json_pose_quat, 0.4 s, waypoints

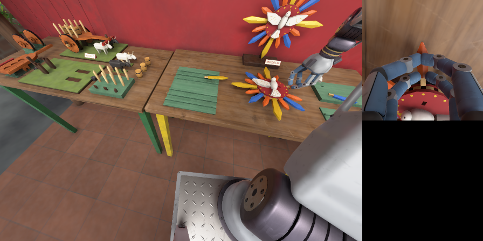R 855 -330 899, 4 4 -100, -97 -25 -4, 0, tips 18 -7 140, 18 3 139, -18 11 145, -18 -11 146. Base. Camera 306 197 1299, 56 6 -83, 10 -100 0
{"arm": {"position": [0.855, -0.330, 0.899], "rotation": [0.025, -0.792, 0.610, -0.004], "gripper": 0.000, "thumb": [0.018, -0.007, 0.140], "index": [0.018, 0.003, 0.139], "middle": [-0.018, 0.011, 0.145], "ring": [-0.018, -0.011, 0.146]}, "base": [0.000, 0.000, 0.000]}

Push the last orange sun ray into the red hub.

{"arm": {"gripper": 0.016, "thumb": [0.018, -0.018, 0.145], "index": [0.018, 0.017, 0.146], "middle": [-0.018, 0.010, 0.145], "ring": [-0.018, -0.010, 0.146]}}
